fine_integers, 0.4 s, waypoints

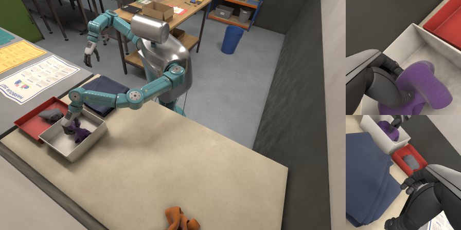R 484 -241 973, 3 2 -100, 85 53 4, 67, tips 15 6 124, 22 88 125, 4 88 126. L 759 167 873, -1 -1 -100, -90 -43 1, 16, tips 14 -32 124, 21 -64 125, 4 -64 125. Base. Camera 632 863 1684, -40 -47 -79, -82 57 7
48446,-24086,97283,15200,27323,517,6743,1484,577,12433,2159,8818,12546,398,8823,12560,75933,16657,87293,26480,-16767,-24,1637,1427,-3242,12385,2097,-6357,12526,410,-6399,12472,0,0,0

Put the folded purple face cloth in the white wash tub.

48443,-24076,97253,15233,27308,519,6731,1488,616,12431,2154,8763,12544,400,8802,12562,76876,16472,84816,26495,-16937,89,177,1789,-5473,11570,2046,-4927,12020,433,-5656,12185,-24,66,5
